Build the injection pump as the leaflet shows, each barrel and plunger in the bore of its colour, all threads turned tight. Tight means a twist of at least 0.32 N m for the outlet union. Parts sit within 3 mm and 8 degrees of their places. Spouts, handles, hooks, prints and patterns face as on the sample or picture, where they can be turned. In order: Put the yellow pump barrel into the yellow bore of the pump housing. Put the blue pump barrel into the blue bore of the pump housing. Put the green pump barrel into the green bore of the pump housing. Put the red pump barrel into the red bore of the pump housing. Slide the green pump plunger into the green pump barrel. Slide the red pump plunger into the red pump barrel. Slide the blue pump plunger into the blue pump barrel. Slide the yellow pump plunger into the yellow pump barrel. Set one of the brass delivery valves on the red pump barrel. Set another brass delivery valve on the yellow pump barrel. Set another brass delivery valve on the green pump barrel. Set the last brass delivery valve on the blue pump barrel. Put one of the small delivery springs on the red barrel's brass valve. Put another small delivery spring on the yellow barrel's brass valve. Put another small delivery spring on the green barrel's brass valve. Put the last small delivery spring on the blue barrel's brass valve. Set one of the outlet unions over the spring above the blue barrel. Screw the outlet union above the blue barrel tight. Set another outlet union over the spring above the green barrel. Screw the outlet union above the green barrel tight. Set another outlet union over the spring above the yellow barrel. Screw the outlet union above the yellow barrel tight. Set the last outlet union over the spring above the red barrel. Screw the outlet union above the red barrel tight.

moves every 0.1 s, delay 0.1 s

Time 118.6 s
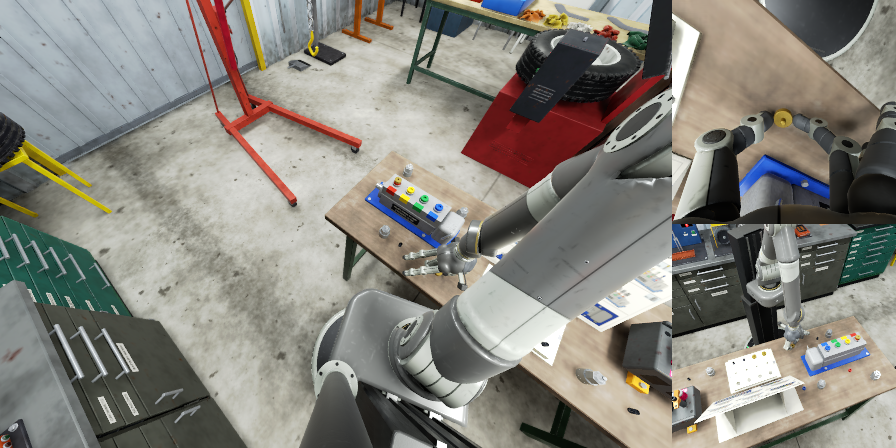C560 R596698315500600500401500514026t500473675i530623658m500523677r470623658e583534291

Rt500503499i500498502m500495499r500499500
Rt500507498i500495504m500490497r500495504
Rt500508498i500492506m500488496r500492506
Rt500508498i500491507r500492506
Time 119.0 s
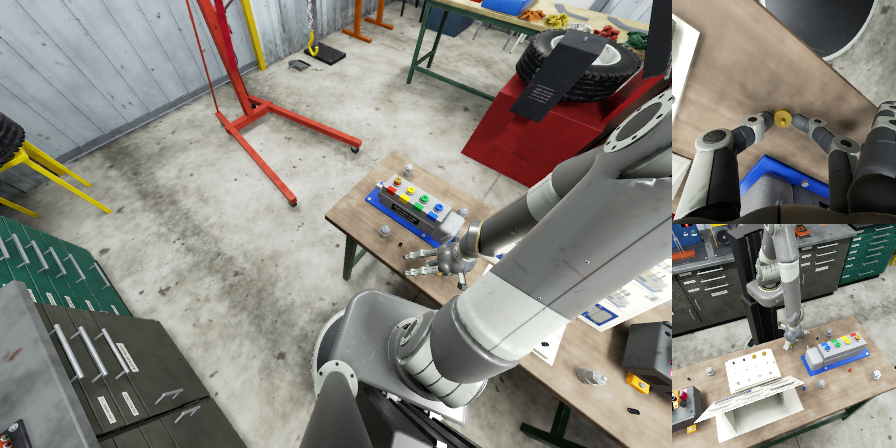C560 R596698315500600500401500514022t500475675i530620661m500520677r470620660e583534291

Rt500508498i500492506m500489497r500492506
Ri500492505r500492505
Ri500492505r500492505
R500497500t500508498i500492505m500488496r500492505
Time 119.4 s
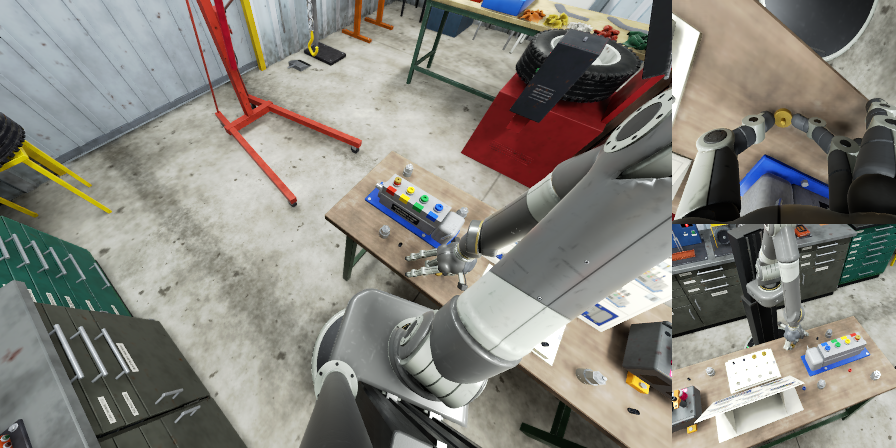C560 R596698315500600500401500514021t500475675i530609669m500520677r470610668e583534291

R500491500i500492505r500492505
R497483505i500493504r500492505
R492474513t500509498r500491504
R488467522
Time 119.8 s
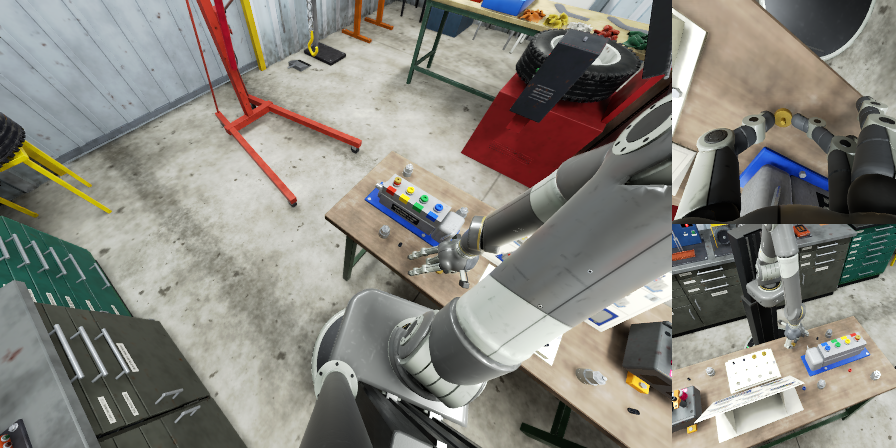C560 R595692316500600500401500514021t500476675i530601674m500520677r470601673e580531288

R483464529i500498501r500495502
R481465533
R480467536
R480468537
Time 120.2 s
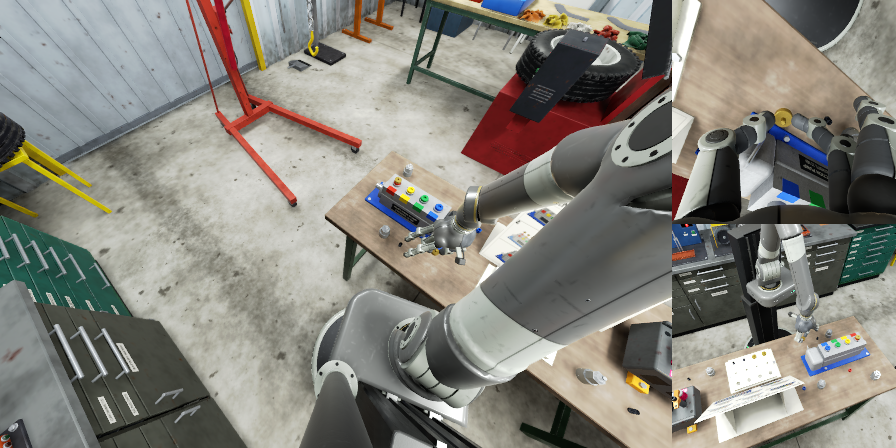C560 R587677329500600500401500514021t500476676i530599675m500520677r470595676e569525280

R481470538
R482471540
R483474542
R486476545
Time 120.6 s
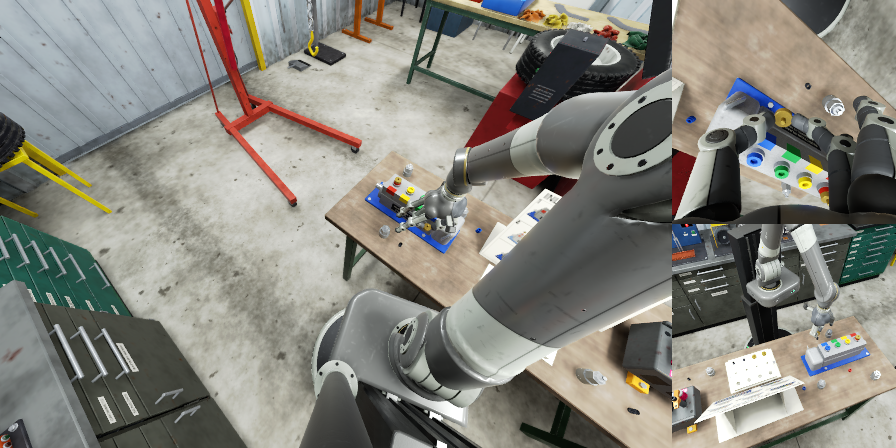C560 R579663346500600500401500514021t500476676i530598675m500520677r470595676e563523279

R488479547
R491484549e500510525
R494489550
R495495548
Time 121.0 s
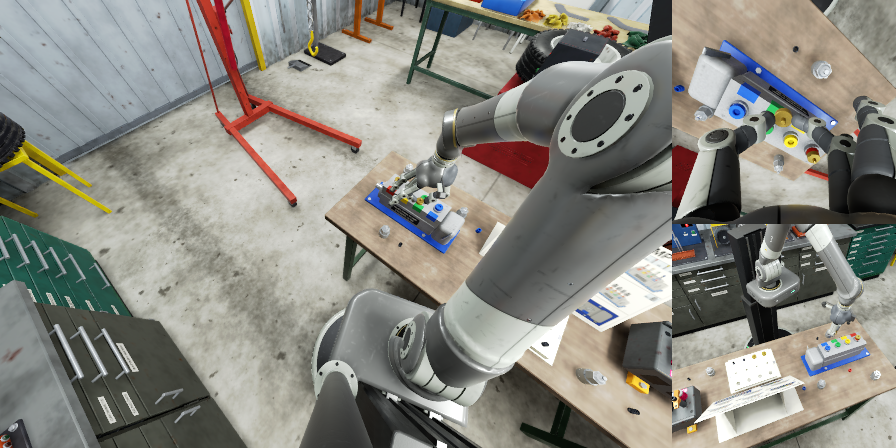C560 R574655367500600500401500514021t500476676i530598675m500520677r470595676e563526287

R497504543
R498510530
R499512515
R500509504
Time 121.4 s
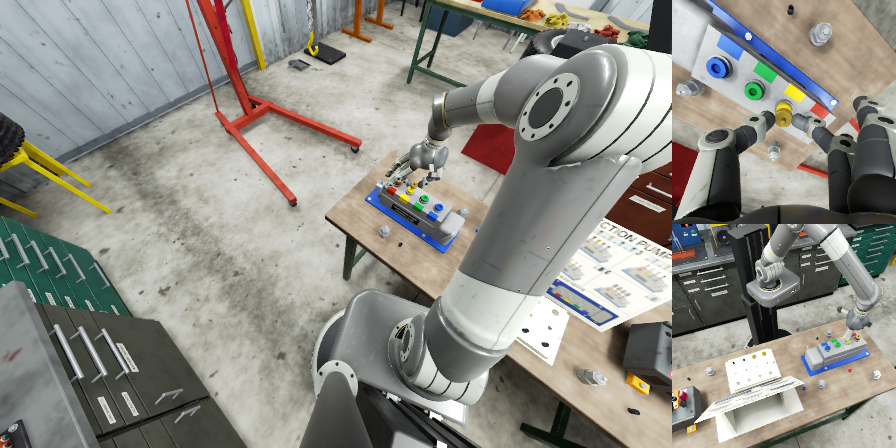C560 R572657383500600499401500514021t500476676i530598675m500520677r470595676e565534300

hold
hold
R500500500
hold
hold
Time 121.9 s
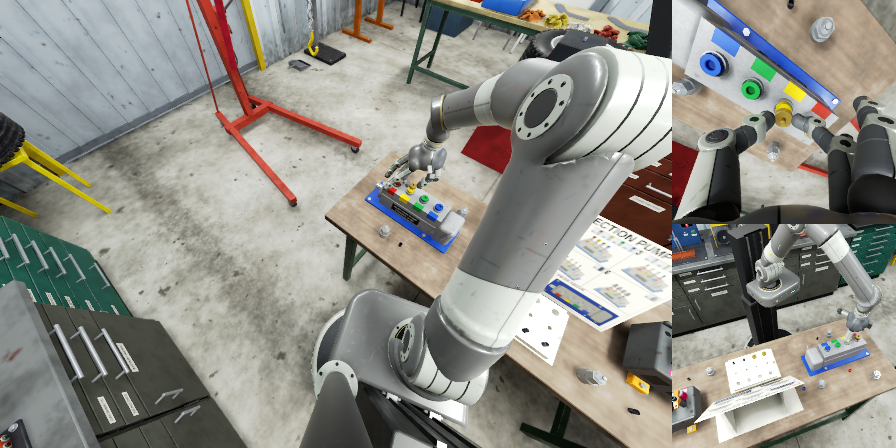C560 R572659384500600500401500514021t500476676i530598675m500520677r470595676e565535302

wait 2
R500503500
R500506501
R500507501
R500506501
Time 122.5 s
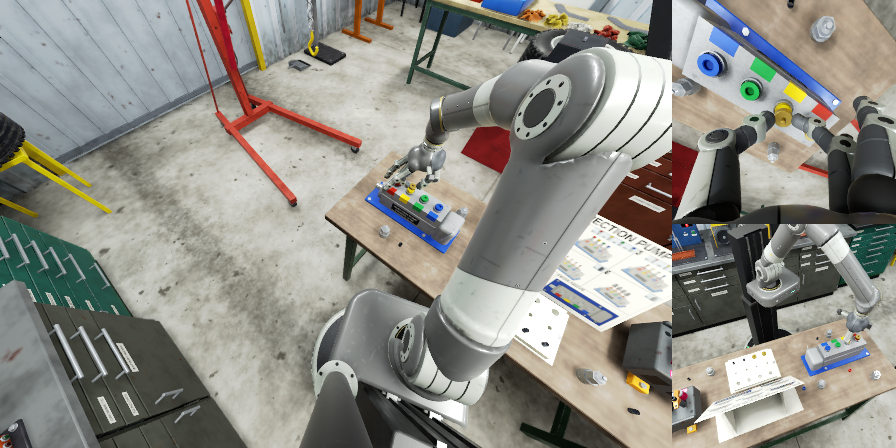C560 R572660384500600500401500514021t500476676i530598675m500520677r470595676e565535303

R500505500
R500504499
R500503499
R500501500
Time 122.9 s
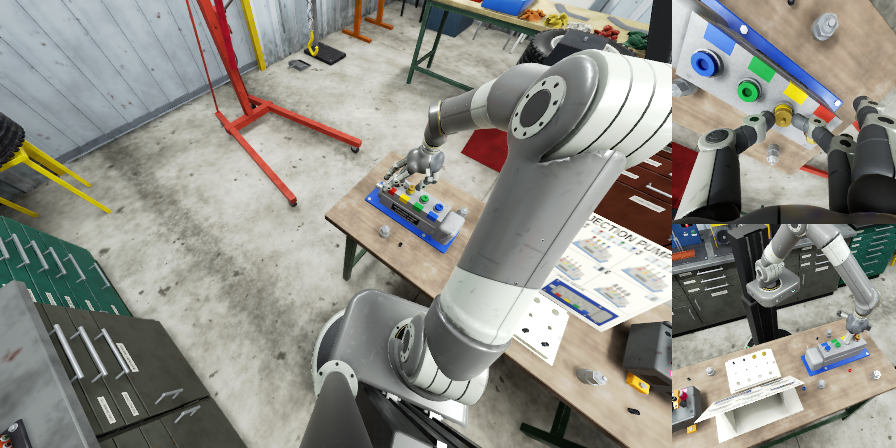C560 R572663384500600500401500514021t500476676i530598675m500520677r470595676e566536304

hold
hold
Rt500507497i500499500m500491497
Rt500502499m500497499
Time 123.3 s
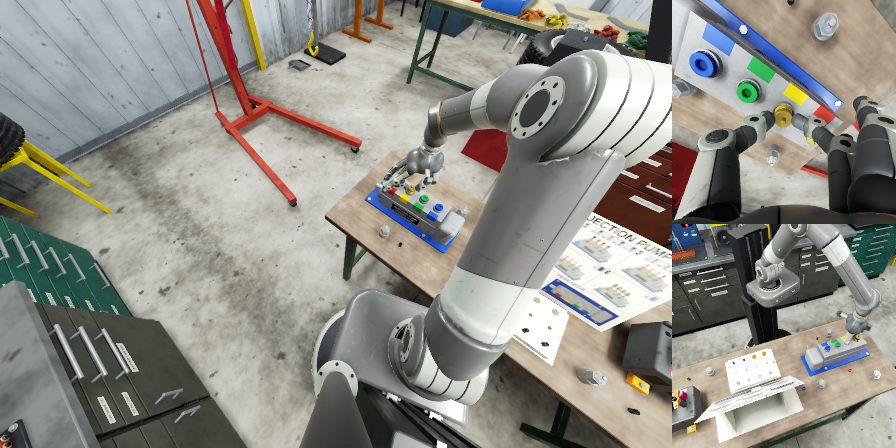C560 R572663384500600500401500514021t500476676i530598675m500520677r470595676e566536304

Rt500499500i500501500m500501500
Rt500498500i500501500m500502500
Rt500496500m500503500
Rt500496500m500503500
hold
Rt500498500i500512492m500503500r500514493
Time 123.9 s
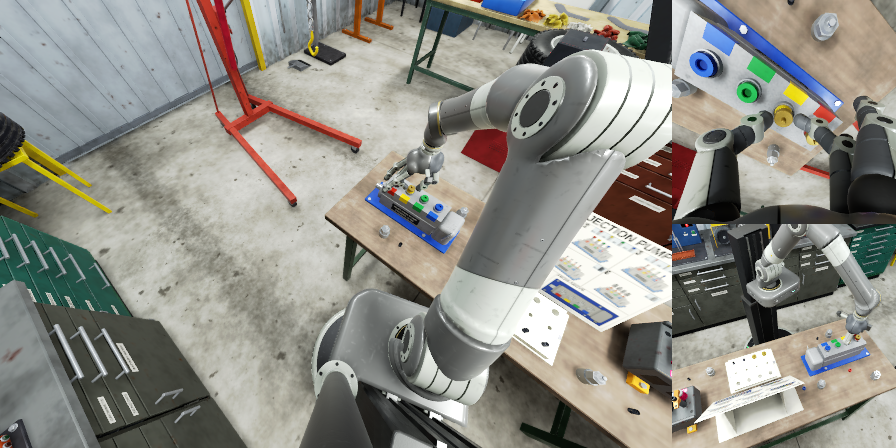C560 R572663384500600500401500514028t500472676i530599675m500524677r470595676e566536304

Ri500515491r500517491
Rt500499500i500516490r500521488
Ri500516489m500502501r500517488
Ri500511491r500513490
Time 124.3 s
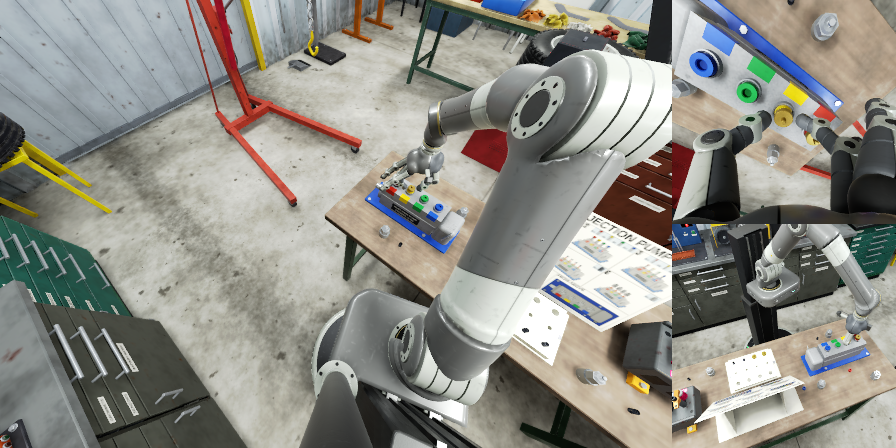C560 R572663384500600500401500514033t500471676i530612667m500527677r470611668e566536304

Ri500508493
R500499500i500505496
R500496500r500505496
R500492500
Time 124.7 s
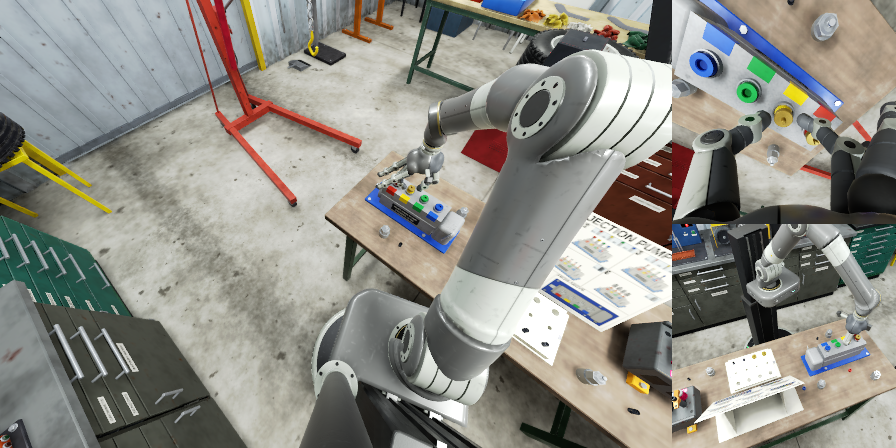C560 R572663384500600500401500514034t500470676i530623658m500528678r470621660e566536304

R500491500
R500492500r500501499
R500495500
hold
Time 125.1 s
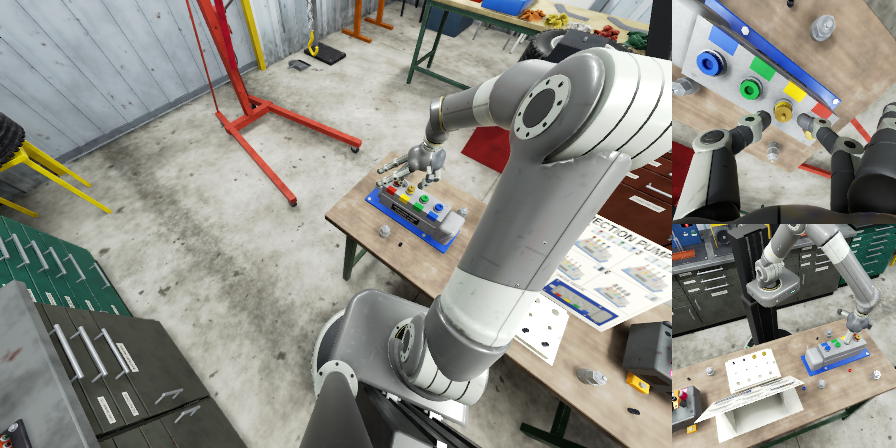C560 R572659385500600500401500514034t500470676i530625657m500528678r470625657e565535303

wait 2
Rt500496501m500503501
Rt500481505m500518504
Rt500459506m500540505
Rt500444500m500553500
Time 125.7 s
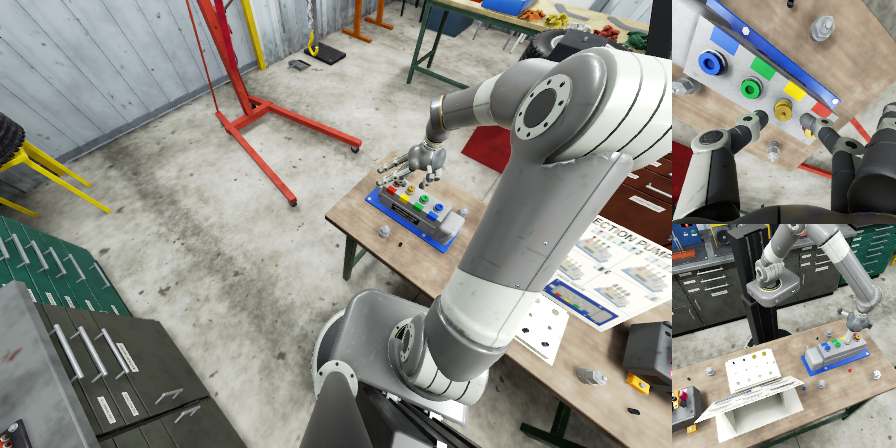C560 R572659385500600500401500514052t500462679i530625657m500538681r470625657e565535302

Rt500456497m500546495
Rt500473495m500527494
Rt500484495
hold
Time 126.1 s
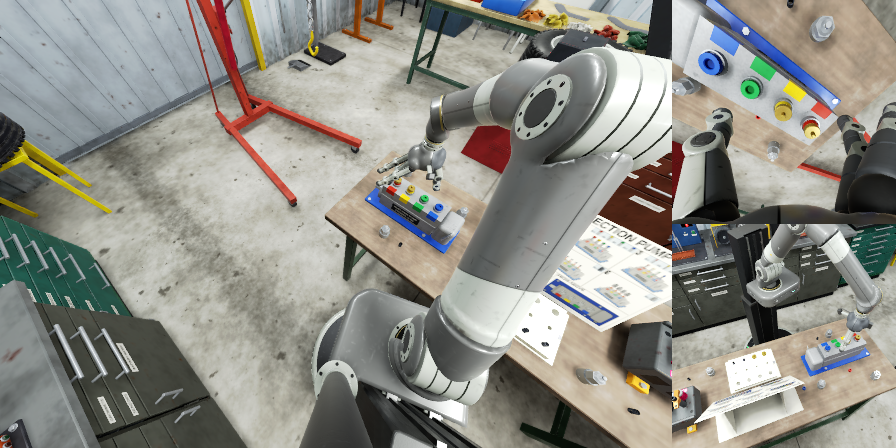C560 R572659385500600500401500514151t500413678i530625657m500588679r470625657e565535302

Rt500495498
R501498499t500507499m500492500
R502495496t500512500m500488500
R503493493m500489500
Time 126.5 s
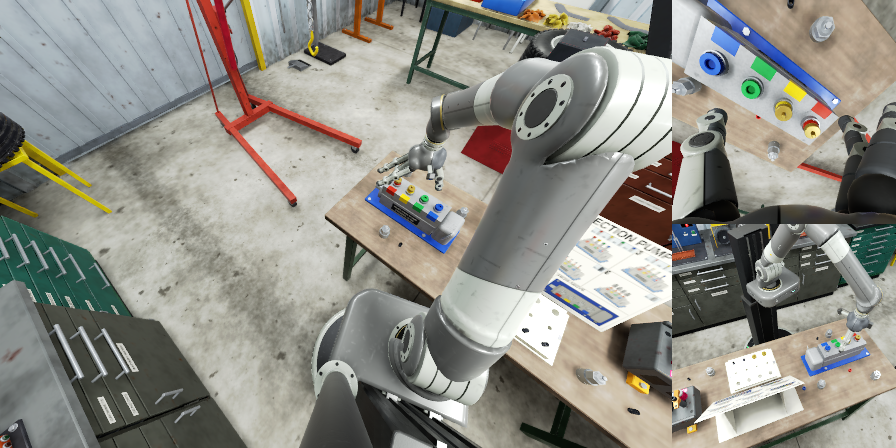C560 R572658384500600500401500514150t500412677i530625657m500585679r470625657e565535302

R505492489t500509499m500490499
R508492485t500508499m500489499
R510491481500499500500t500507500m500489500
R511492478t500507500m500488500
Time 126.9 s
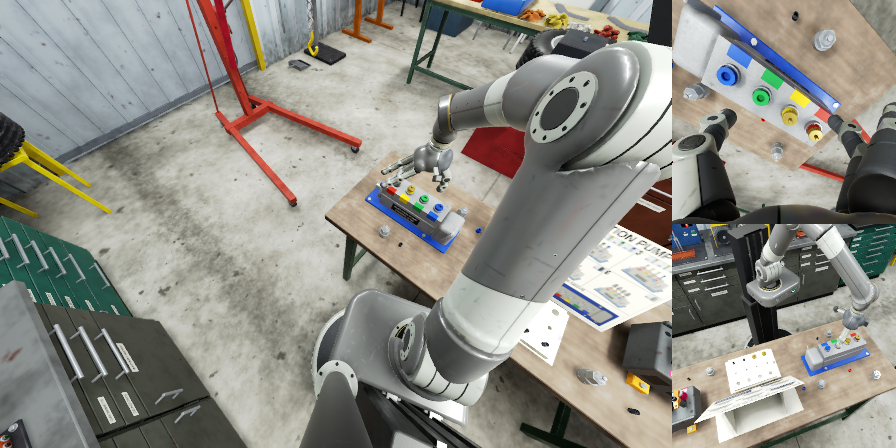C560 R575655379500600500401500514124t500423676i530625657m500571678r470625657e565532297

R513496474t500507499m500487500
R515500471499500499500t500507499m500488500
R517502471499499499500t500508499m500488500
R517503471t500508500m500488499
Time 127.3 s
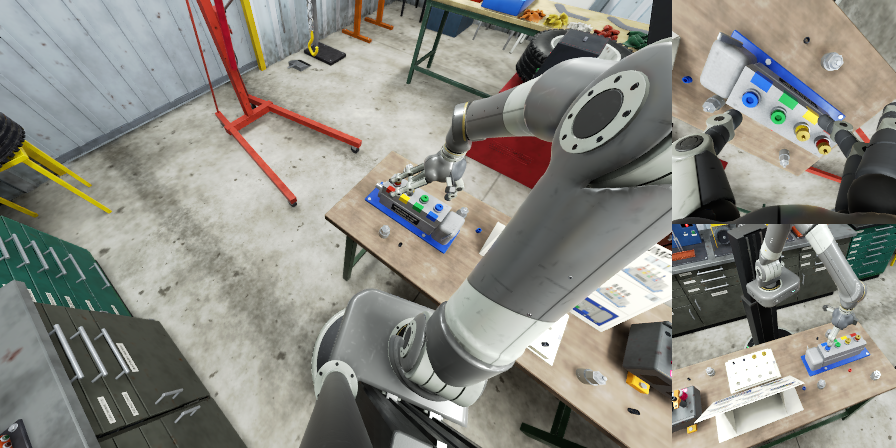C560 R581654367500600500401500513102t500431676i530625657m500556678r470625657e565528289

R517505470t500509500m500488494
R517506469t500510500m500488489
R517508470t500510500m500487484
R518508471t500510500m500488487
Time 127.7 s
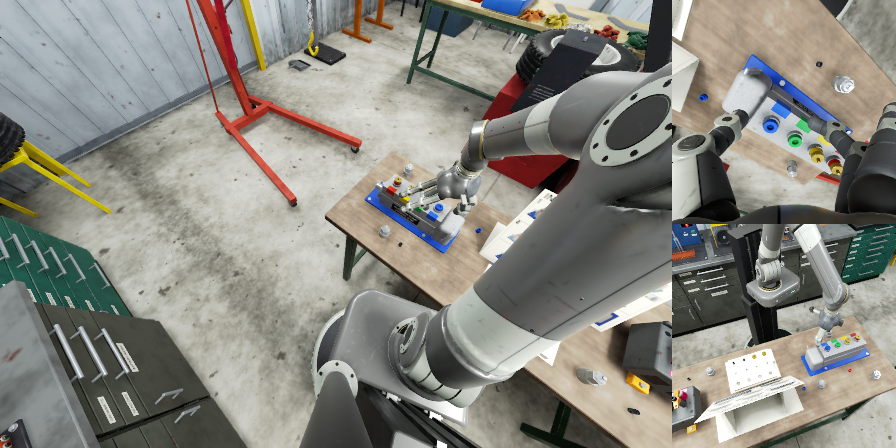C560 R589656354500600500401500512077t500440676i530625657m500540670r470625657e565525281

R518509470500499500500t500510500m500495493
R517509470t500512493m500497498
R517509470t500512489m500497500
R518509471t500512485
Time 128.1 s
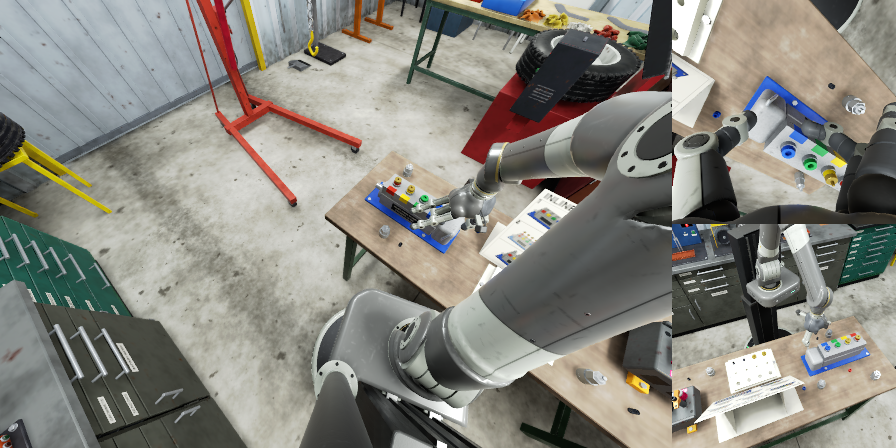C560 R597660340500600501401500511055t500453673i530625657m500532660r470625657e566523276

R518509471t500512487
R517510471t500506496m500498499r500499500
R517510471t500499503i500497502m500495498r500496503
R517510471t500497502i500500499m500501500r500501500
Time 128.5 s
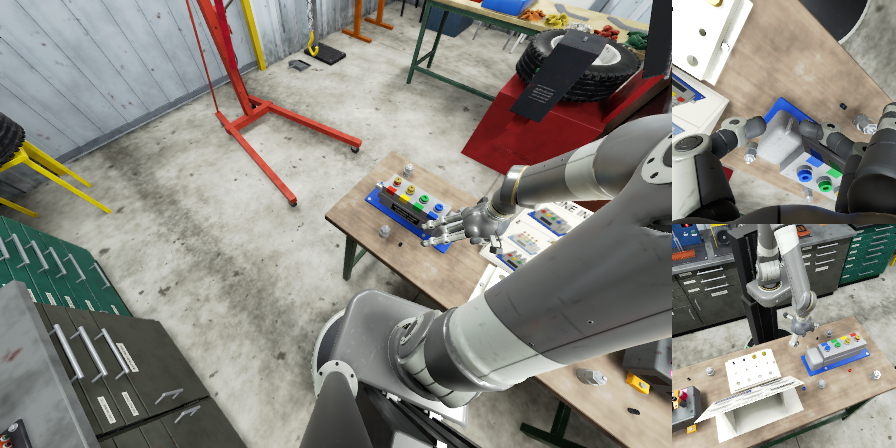C560 R605665328500600501401500511040t500466660i530625657m500529660r470624658e567522272

R517511471t500500497i500501499m500501500
R517511471499499499500t500503496
R518511471t500504497
R517512471
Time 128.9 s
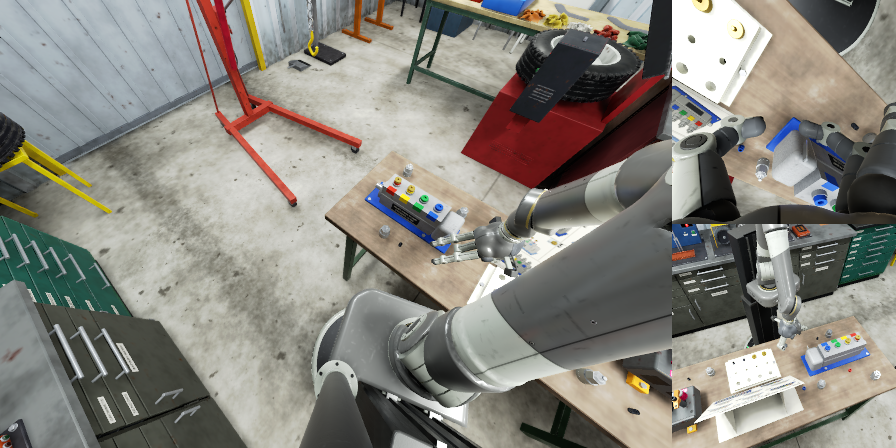C560 R613669315501600500401501510040t500465659i530625656m500529660r470624657e570522270

R517512471m500499500
R516513471500500500500t500502499m500501500
R516513472t500501500
R517514473t500501500
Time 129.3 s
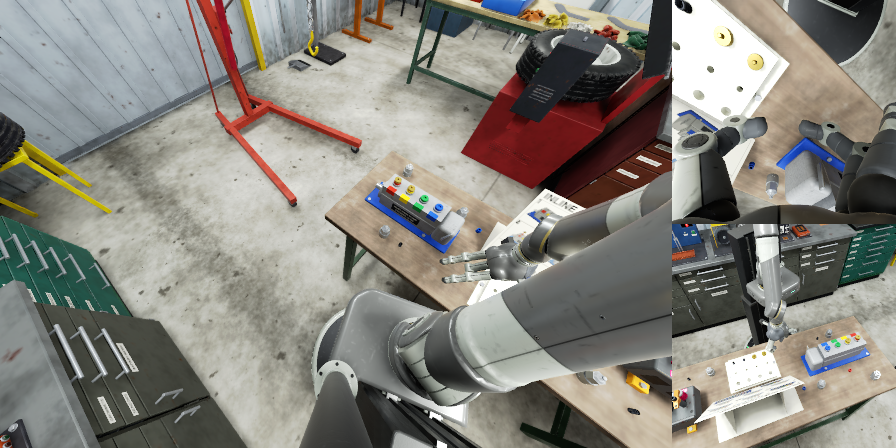C560 R620675302501600500400500510038t500467658i530625656m500529660r470624657e575524269

R517515473
R515516475
R512517479500499499500
R509516483
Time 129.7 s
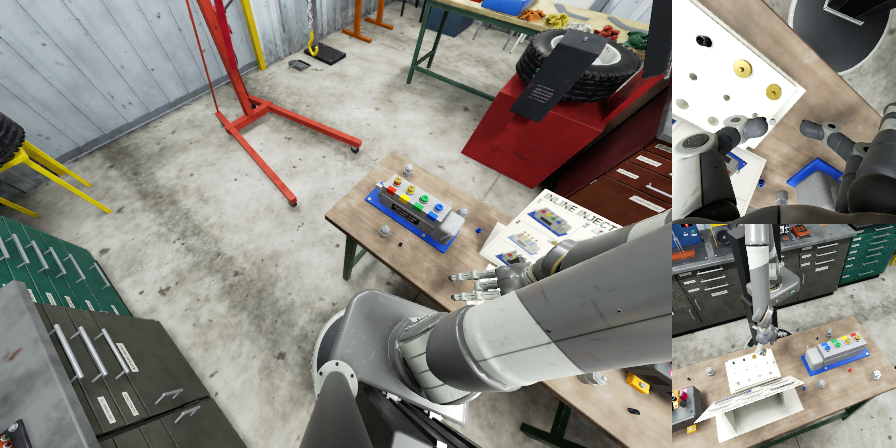C560 R627682291501600500400501510038t500468658i530625656m500530660r470624657e583526268

R507514487
R505512491
R503510495
R502506498
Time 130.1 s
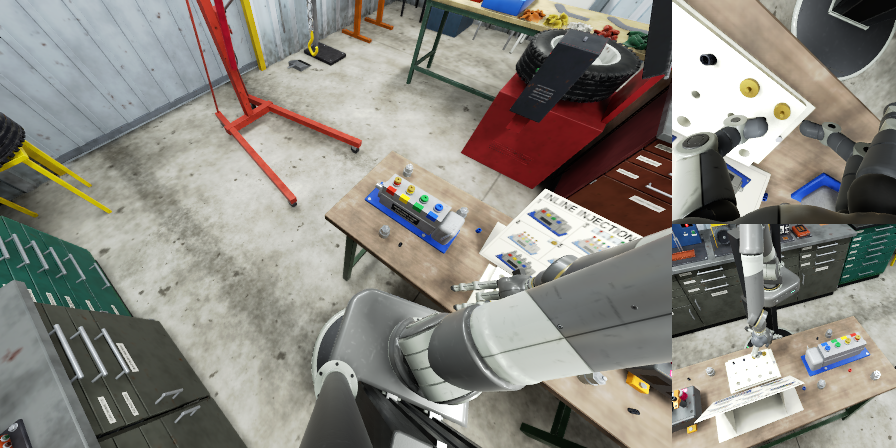C560 R630688285501600500400501509038t500468658i530625656m500530660r470624657e591529268

R500503500
hold
hold
hold
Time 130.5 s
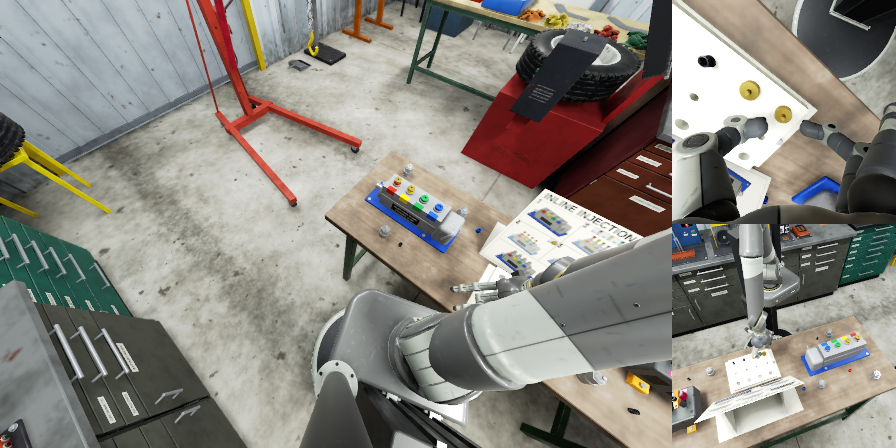C560 R630690285501600500400501509038t500468658i530625656m500530660r470624657e593530269

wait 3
R500503500
R500507500
R500513500
R500517500t500504500m500496500
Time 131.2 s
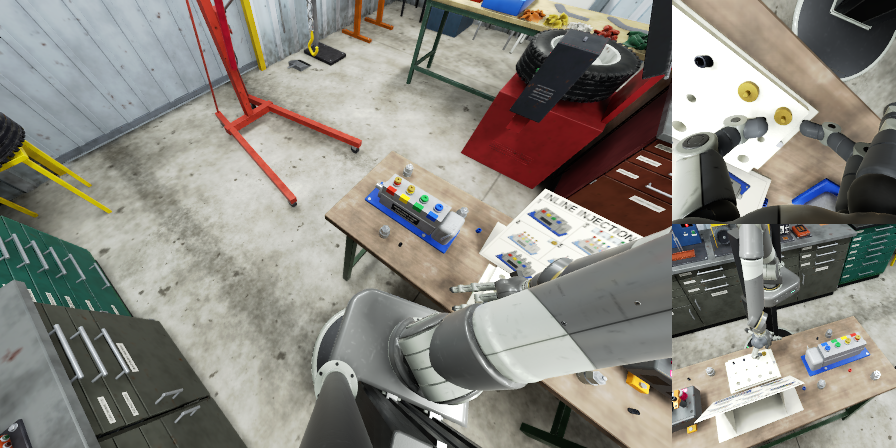C560 R630692285501600500400501509038t500468658i530625656m500530660r470624657e594531269

R500515501t500502499i500499501m500498499r500499501
R500509501t500503500m500497500r500501500
R500504500t500501499r500500501
Rt500503499i500495504m500495499r500494505
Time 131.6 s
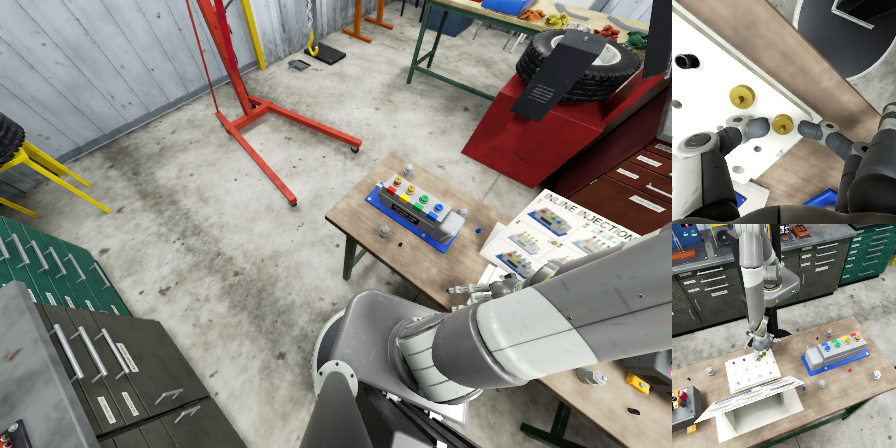C560 R630697286501600500400501509033t500470658i530624657m500527659r470625657e599535272

Rt500505498i500493506m500492497r500492507
Rt500505498i500493506m500492497r500492506
Rt500505499i500492506m500493498r500492506
Rt500505499i500492506r500492506
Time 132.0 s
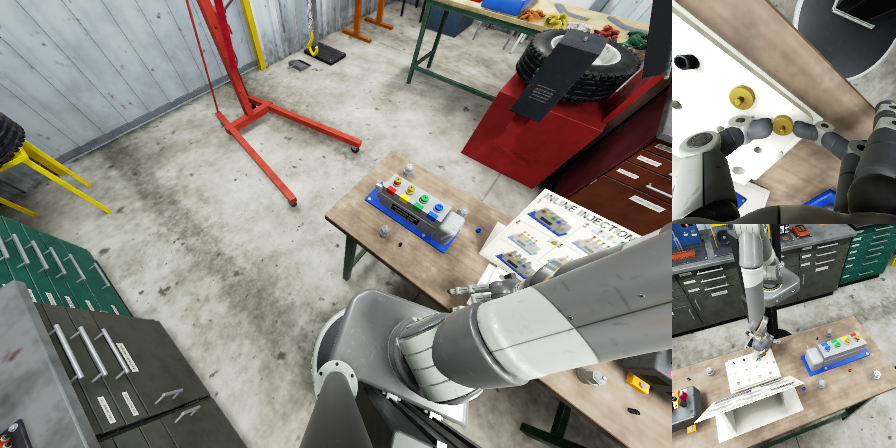C560 R630697285501600500400501509023t500474656i530618663m500521657r470617664e600535272

Ri500492506m500495499r500492505
Rt500505499i500492505m500494499r500492505
Rt500505499i500492505r500492505
Ri500493504m500493498r500492505
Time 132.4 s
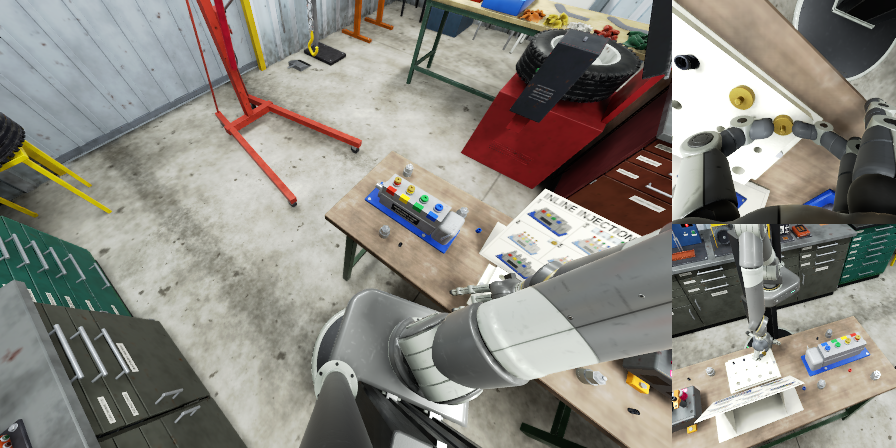C560 R630697285501600500400501509021t500476656i530608670m500520658r470607670e600535272

R500500500t500506499i500493504r500492504
R500498500i500494503m500492498r500495503
R500494500500499500500i500495503r500497501
R499488502500497500500t500506498i500496502m500491497r500497501
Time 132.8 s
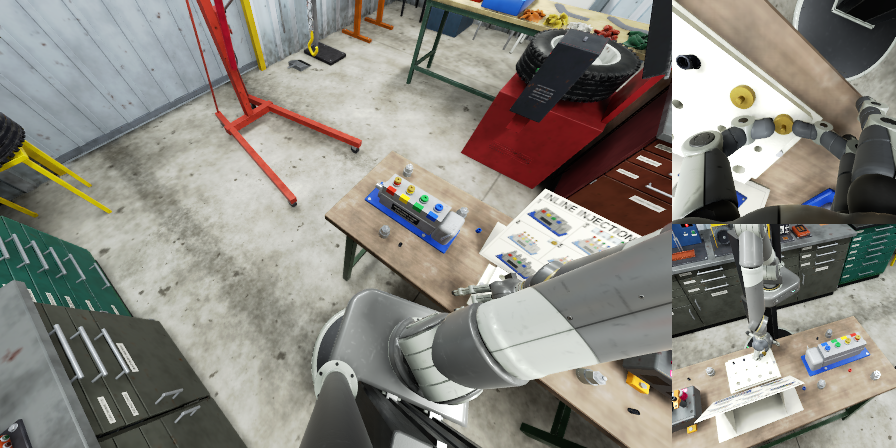C560 R630697285501600500400501509020t500477657i530600674m500520659r470599675e599535271

R494479509500494500500
R490472518500492500500m500490496r500497501
R484471528499492500500
R480471535499493500500t500506497i500498500
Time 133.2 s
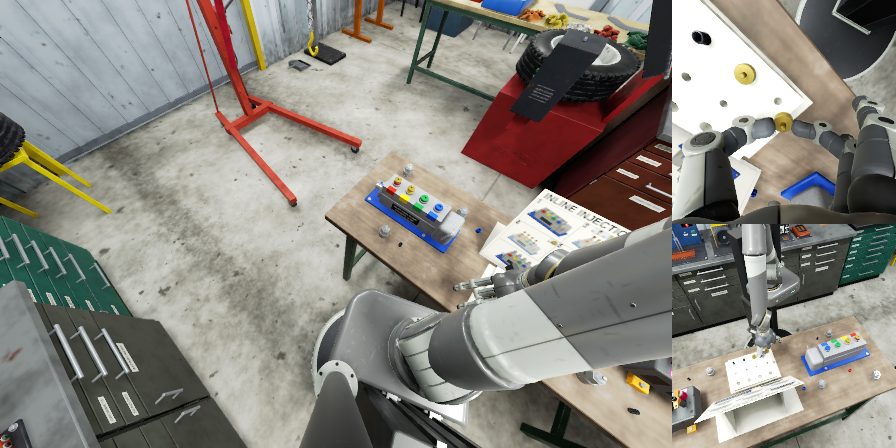C560 R627687291502600500400502499019t500477658i530597676m500519659r470596676e591529269

R478473539500494501500
R478476541500494501500i500498501m500493496
R478478541500495500500t500505498m500493497
R477479542500495500500m500494497
